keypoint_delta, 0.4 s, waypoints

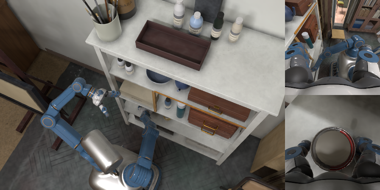R -141 2377 908, 1 70 72, 100 0 -2, 93, tips 0 -59 116, 15 56 118, -15 58 118. L -298 1583 629, 82 40 -40, -38 -14 -91, 115, tips 0 72 116, 15 -71 117, -15 -71 117. Camera 2871, -7 92 39, 100 7 0

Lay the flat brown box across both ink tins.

R499493479496499500505500500t500500500i500501500m500499500
